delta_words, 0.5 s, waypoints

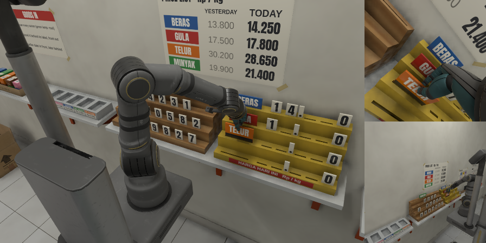R 158 597 785, 4 100 5, 57 -7 82, 0, tips 12 32 104, 13 47 106, 5 36 60. Base. Camera 1585, -5 57 82, 100 9 0

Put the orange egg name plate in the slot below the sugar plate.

R left 1 down 8 away 1 tipaway 1t500502499i500498499m500500500 B500500500
